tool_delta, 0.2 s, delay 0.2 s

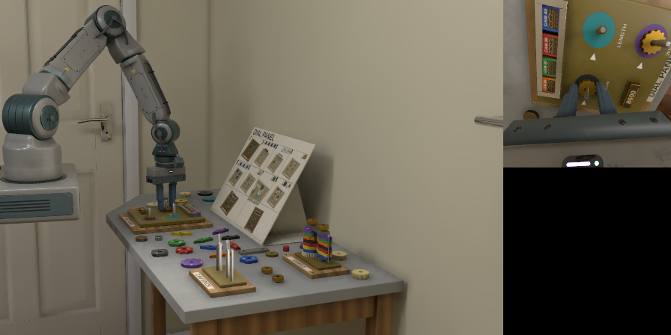R -251 470 1960, 0 100 0, -79 0 -62, 28. Base. Camera 513, 0 18 98, 100 -1 0

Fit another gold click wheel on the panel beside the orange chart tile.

R500500504500500500472 B500500500
